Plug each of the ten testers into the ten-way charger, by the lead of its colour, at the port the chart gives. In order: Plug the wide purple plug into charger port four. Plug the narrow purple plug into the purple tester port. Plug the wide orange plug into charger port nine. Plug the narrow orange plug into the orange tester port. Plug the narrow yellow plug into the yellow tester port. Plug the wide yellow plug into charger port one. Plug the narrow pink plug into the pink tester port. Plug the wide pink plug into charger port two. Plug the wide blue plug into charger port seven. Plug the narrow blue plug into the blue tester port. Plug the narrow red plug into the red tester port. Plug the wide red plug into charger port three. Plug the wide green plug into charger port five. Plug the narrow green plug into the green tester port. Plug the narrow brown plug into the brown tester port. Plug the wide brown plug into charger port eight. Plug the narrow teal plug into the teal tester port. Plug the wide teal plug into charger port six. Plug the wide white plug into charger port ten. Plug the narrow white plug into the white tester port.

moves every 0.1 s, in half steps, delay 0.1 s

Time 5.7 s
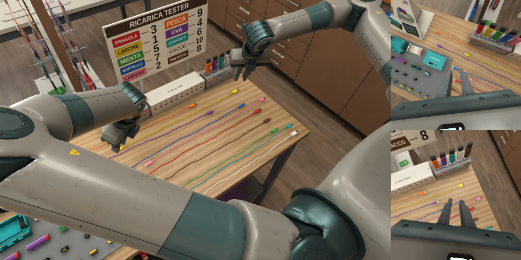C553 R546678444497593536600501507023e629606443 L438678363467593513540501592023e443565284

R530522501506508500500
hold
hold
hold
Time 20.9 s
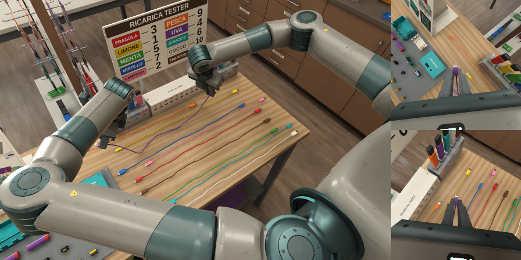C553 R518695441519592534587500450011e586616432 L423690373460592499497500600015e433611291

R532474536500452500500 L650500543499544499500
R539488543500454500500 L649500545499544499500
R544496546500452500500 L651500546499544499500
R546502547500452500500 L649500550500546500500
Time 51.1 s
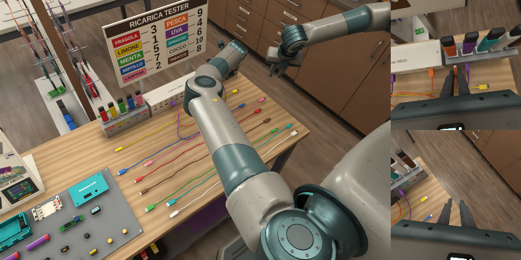C553 R587689463507592538598500481024e664607442 L522711470477592532582500557011e505629371

L483498517
hold
L485498513504500501500
L487498510
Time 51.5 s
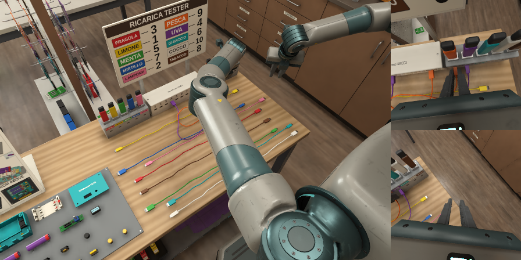C553 R587688462507592539598500481024e664607442 L521711471478593530582501558011e508630372

hold
hold
hold
L492498503
L494498497504500501510
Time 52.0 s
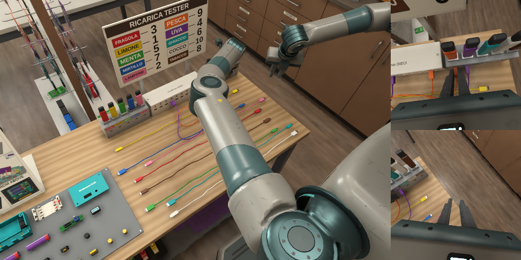C553 R587688462507592539598500481024e664607442 L521711471478593530582500558011e509630372

L494498497504500501505
hold
hold
L503492494
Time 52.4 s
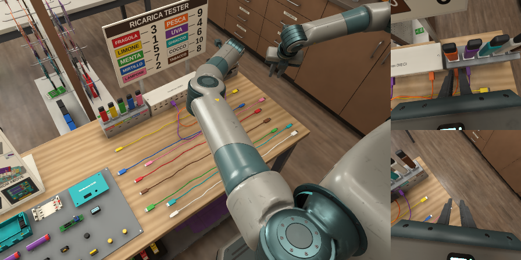C553 R586689463507592538598500481024e664607442 L520711472478592531582500558016e507630371

R496498496500504500500 L503488494
R487500499500508500500 L500480494
R476502502500512500500 L498460487500496500500
R470504502500516500500 L490440476500490500503
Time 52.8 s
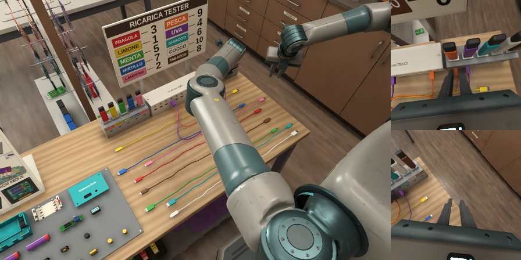C553 R586689463508592538598500480024e663607442 L520710471478592532582500558016e506629371

R463504503500518500500 L471428452500478500500
R460504503500522500500 L447428431500464500500
R458504503500524500500 L424444415500454500500
R458504503500524500500 L405462408500448500500
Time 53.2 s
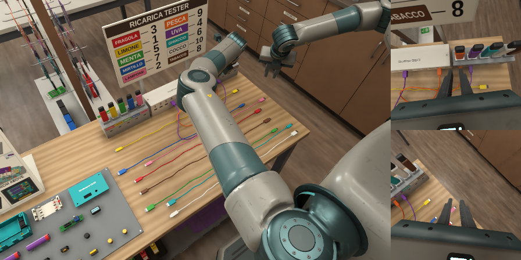C553 R581690464511592537596500471024e656608444 L517701466475592530576500565019e499623369

R456506505501524501500 L394482402499446499500
R456506505501524501500 L387492401499446499500
R456506505501524501500 L386498400499446499500
R456506505500524500500 L384498398497446500500
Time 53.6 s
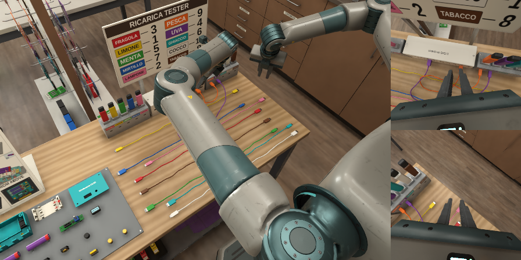C553 R574691465516592535591500459024e646609445 L502696453468592523556499583019e485618363

R456506505500524500500 L386498397497446500500
R456506505500524500500 L387498398497446500500
R458506503501524499500 L386498400500446500500
R458506503503524500500 L386498400500446500500
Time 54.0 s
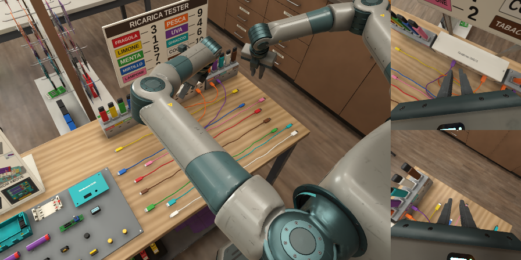C553 R568692466521592532585500447024e637610445 L484696438463592512530500595019e472617354

R456506502501524501500 L387498398500446500500
R455506503501526501500 L388498400497446500500
R456508505500526500500 L388498400497448500500
R456514505500524500500 L390498401499448501500
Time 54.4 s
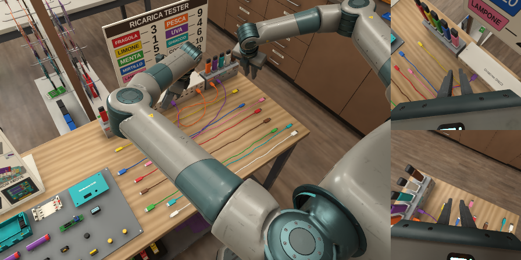C553 R561694467525592530577500436024e628612445 L467696423461592501502499600019e461617344

R458522503500524500500 L388500400500448500500
R459528502501524501500 L391500400500446500500
R460534503501524501500 L390500398500446500500
R463540503501522501500 L391504400500448500500
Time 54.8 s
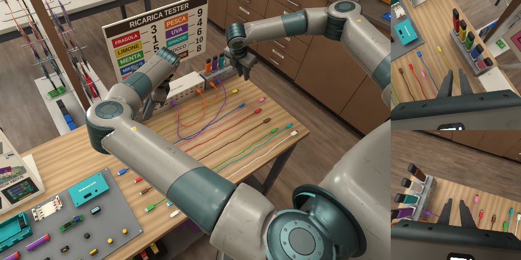C553 R554697468529592526568499427024e618615443 L449696408463592490474500597019e453617334

R470544502501518501500 L394524402500454500500
R476540502501516501500 L401544409497462500500
R482534502500512500500 L420558427499476501500
R487526502500510500500 L443558447499486501500
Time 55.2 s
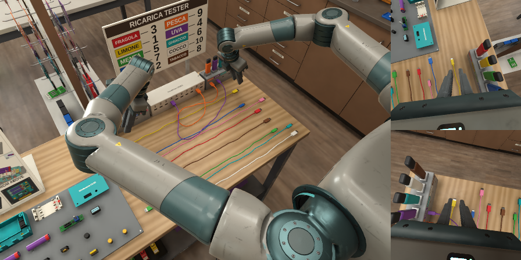C553 R549703469531592523559500420024e610619441 L433699394467592481450500587019e446619323

L468540469
L486522483
R501502499
hold
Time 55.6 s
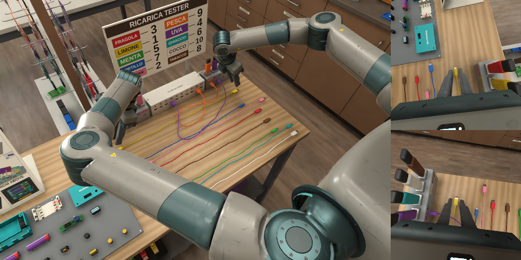C553 R547707469533592521556500417024e607622440 L425707387468592479445500584019e444623319

hold
hold
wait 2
L506498500
hold
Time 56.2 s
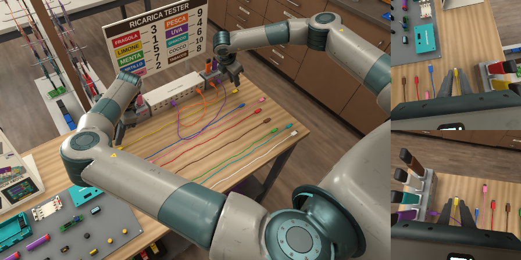C553 R547707469532592522556500417024e607622440 L425707387468592479445500584019e444623319

hold
hold
L503498500
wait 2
R506526497 L504522499
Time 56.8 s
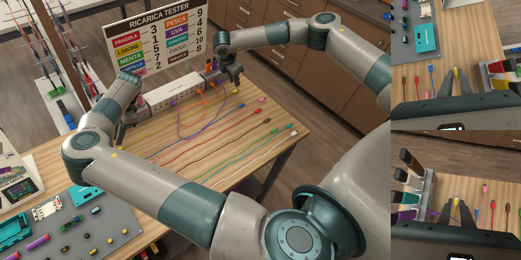C553 R547707469532592522556500417024e607622440 L425707387468592479445500584019e444623319

R507552496 L507548498
R508574494 L507566498
R504572496 L507568498
R503554497 L504550499
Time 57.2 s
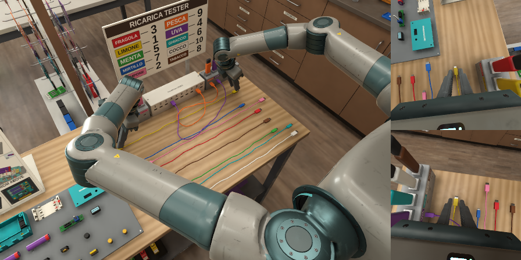C553 R548714469533592521556500417024e606625440 L426714387468592478445500584019e445626320

R501532496 L503532497
R503514497
hold
hold
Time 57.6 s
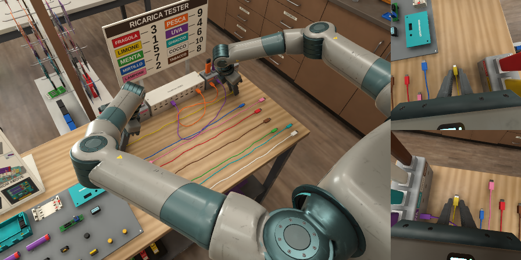C553 R548720469532592522556500417024e606630439 L426720387468592479445500584019e446630321

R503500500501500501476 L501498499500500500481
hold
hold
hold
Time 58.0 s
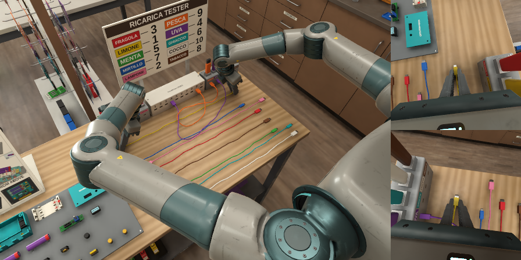C553 R548720469532592522556500417015e606630439 L426720387468592479445500584011e446630321

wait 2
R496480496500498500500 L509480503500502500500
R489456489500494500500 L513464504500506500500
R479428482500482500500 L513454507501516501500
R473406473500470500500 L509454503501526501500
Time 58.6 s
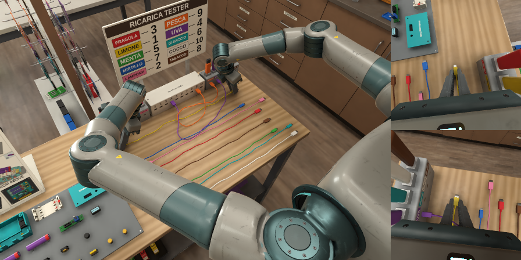C553 R547717468532592522557500418015e606629439 L427717388467592479447500584011e445629320

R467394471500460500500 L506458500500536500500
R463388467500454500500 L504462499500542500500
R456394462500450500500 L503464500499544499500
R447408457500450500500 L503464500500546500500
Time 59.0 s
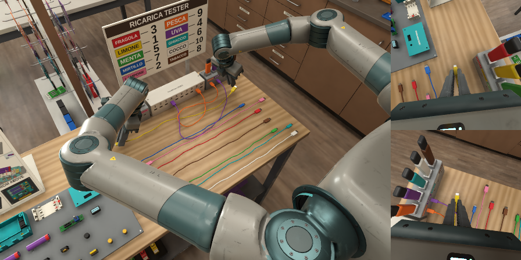C553 R541701464526592529573501432000e607619441 L427711388464592486463500593011e443625317

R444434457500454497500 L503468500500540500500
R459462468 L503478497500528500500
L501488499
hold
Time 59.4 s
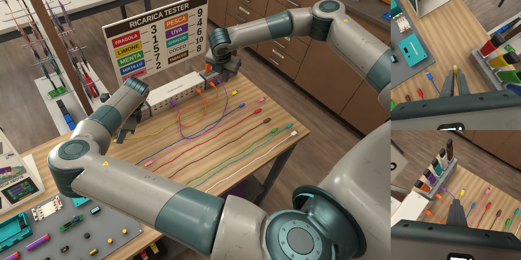C553 R533691458520592534586500450000e604612440 L427707388462592493482500598011e440621312

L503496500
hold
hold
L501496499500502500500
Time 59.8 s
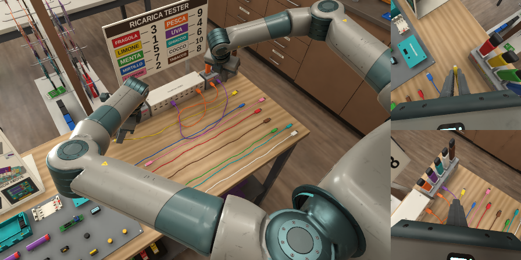C553 R533691458520592534587500451000e603612439 L427707389462592494484500599011e440621311

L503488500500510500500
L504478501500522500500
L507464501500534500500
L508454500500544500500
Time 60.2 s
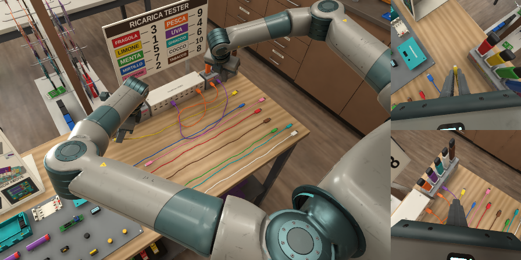C553 R533691458520592534587500451000e603611439 L428705389462592496490500599011e440620311

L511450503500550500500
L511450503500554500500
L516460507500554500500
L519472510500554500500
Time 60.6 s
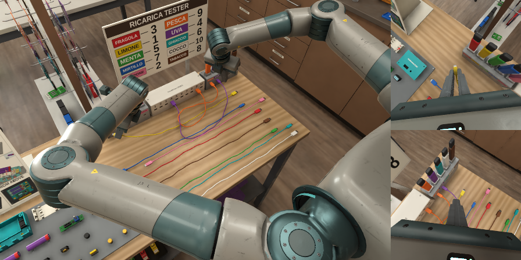C553 R533691458520592534587500451000e603611439 L429698389462592506516500599011e437616305

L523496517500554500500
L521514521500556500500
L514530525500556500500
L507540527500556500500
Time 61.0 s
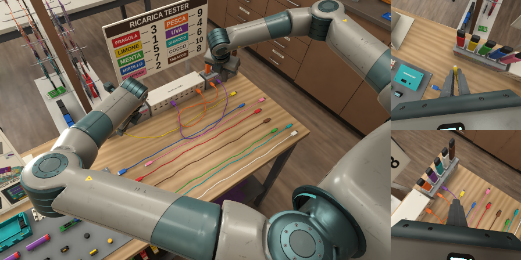C553 R533691458520592534587500451000e603612439 L432697392465592517544500590011e436614300

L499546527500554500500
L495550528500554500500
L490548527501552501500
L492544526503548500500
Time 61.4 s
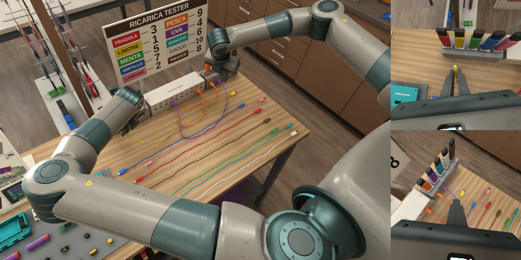C553 R533691458520592534587500451000e603612439 L431705396472592526568501573011e435618298

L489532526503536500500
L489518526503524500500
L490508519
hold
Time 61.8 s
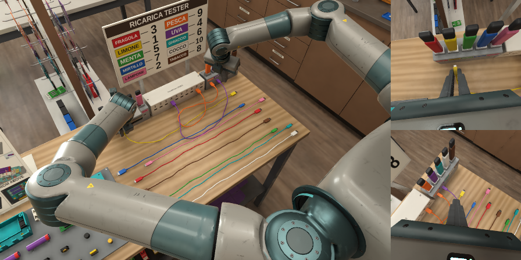C553 R533691458520592534587500451000e603612439 L429710400477592531581500559011e436621298

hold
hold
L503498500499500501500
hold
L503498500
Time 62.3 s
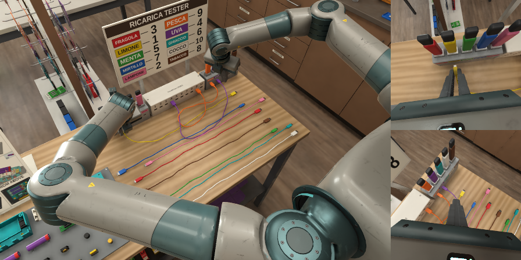C553 R533691458520592534587500451000e603612439 L429711401478592532582500558011e436622298

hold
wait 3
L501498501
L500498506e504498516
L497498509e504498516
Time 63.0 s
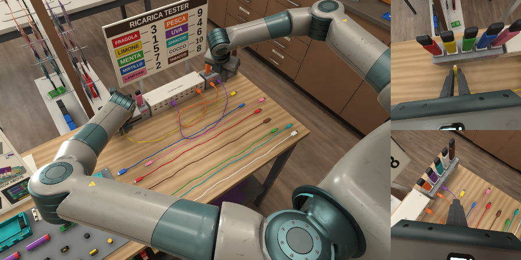C553 R533691458520592534587500451000e603612439 L429711401477592531582500558011e436622299

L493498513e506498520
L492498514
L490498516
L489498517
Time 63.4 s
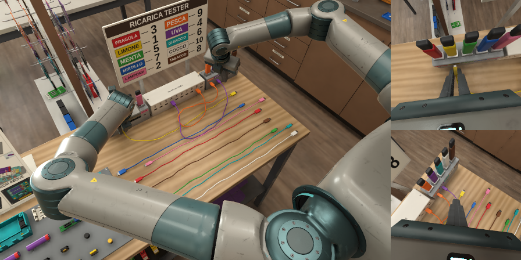C553 R533691458520592534587500451000e603612439 L427711403478592531582500558011e436621301

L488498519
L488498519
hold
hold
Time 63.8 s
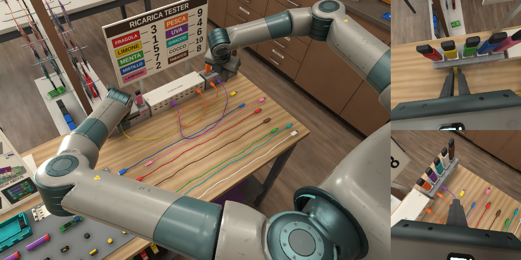C553 R533691458520592534587500451000e603612439 L427711404478593530582500558011e437621303

hold
R504502501500500500523 L497498506
R507506504 L500498503504500501510
R513510507500502500500 L501498501504500501505
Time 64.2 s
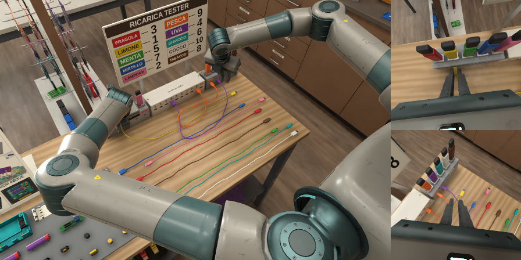C553 R533691458520592534587500451023e603612439 L427711404478593530582500558012e437621303

R516512507500504500500 L504498499
R521514504 L506488494
R524514504500504500500 L506476494
R527518507500504500500 L508458489501496501500
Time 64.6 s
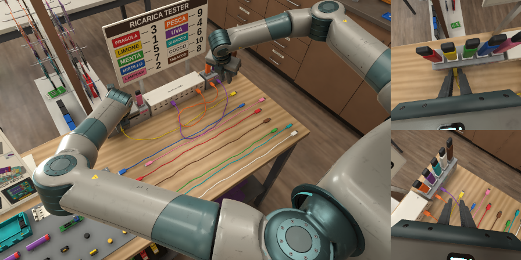C553 R535694459520592534586500449023e604612440 L426710405478592532582500558016e437621303

R526522511500506500500 L511440483500490500507
R526524511 L517424469500478500500
R526526511500506503500 L519414454500466500500
R527526510500506503500 L526420439499456501500
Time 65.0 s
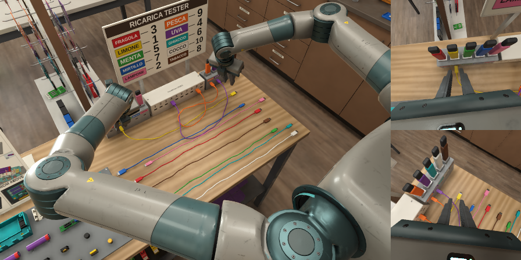C553 R538697461521592533585499447023e607614441 L428702402476592531578500563023e436617300

R527526507 L527430426499450501500
R524526507500506500500 L534450413500448500500
R521524507 L537466402500448500500
R516522507500504500500 L540478391499448499500e492484459
